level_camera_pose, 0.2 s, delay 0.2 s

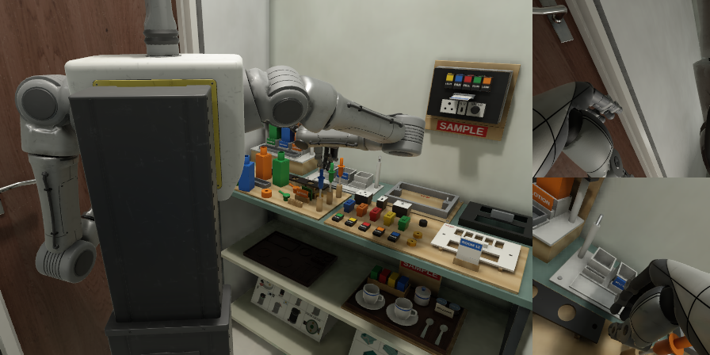R 220 503 1288, 0 100 1, 69 -1 72, 11, tips 16 37 134, 26 64 136, 7 64 135, -11 44 71. L -529 171 876, -32 -90 -30, 94 -35 6, 104, tips 9 10 133, 25 -112 135, 6 -113 135, -11 -113 131. Base. Camera 612, 0 39 92, 100 0 0
R555626572500600501569499572011t500500500i500500500m500500500r500500500 L368543469468410470594465506104t500500500i500500500m500500500r500500500 B500500500

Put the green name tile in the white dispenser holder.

R539628558500600500573500569010i500499500
